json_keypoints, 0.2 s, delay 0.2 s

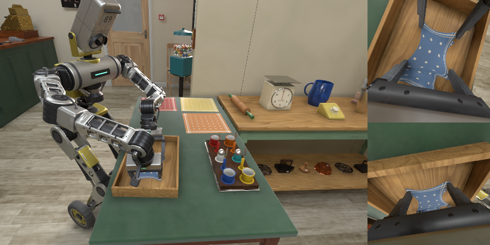R 549 -247 21, -20 32 -93, -84 -54 0, 88. L 495 -152 22, 25 -37 -89, -82 -57 0, 101. Base. Camera 907 -696 543, -38 80 -46, 89 45 4
{"right": {"points": [573.5, -285.1, 132.7, 594.8, -218.3, 21.4, 503.9, -276.0, 21.5]}, "left": {"points": [465.0, -108.0, 129.5, 445.5, -186.4, 22.1, 545.4, -117.7, 22.2]}, "base": [0.0, 0.0, 0.000]}

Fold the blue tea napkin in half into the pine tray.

{"right": {"points": [578.0, -290.3, 112.9, 602.2, -227.3, -1.3, 504.8, -285.1, 2.3]}, "left": {"points": [467.8, -106.5, 108.9, 443.5, -179.9, -2.2, 546.9, -109.3, -0.9]}, "base": [-0.2, 0.0, 0.000]}
